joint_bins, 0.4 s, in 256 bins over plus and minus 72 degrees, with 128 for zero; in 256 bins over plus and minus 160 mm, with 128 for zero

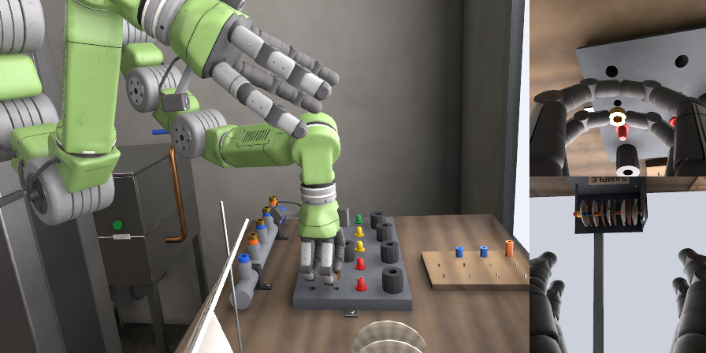R joints 30 -4 54 100 67 -122 -63, 568 -363 367, 82 0 -57, 0 100 0, 126, tips 18 -74 147, 18 74 147, -18 74 147, -18 -74 147. L joints -32 31 11 54 140 119 72, 537 -88 19, 0 0 -100, 17 99 0, 0, tips 18 8 130, 18 -4 129, -18 -15 130, -18 15 130. Torso joints 728. Base. Camera 613 -794 409, -22 94 -26, 97 20 -10

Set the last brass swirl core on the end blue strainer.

128 128 128 128 128 128 128 255 128 128 128 128 128 128 128 128 128 128 128 128 124 109 147 145 109 157 114 1 128 131 130 128 124 132 128 124 131 128 132 131 128 128 128 128
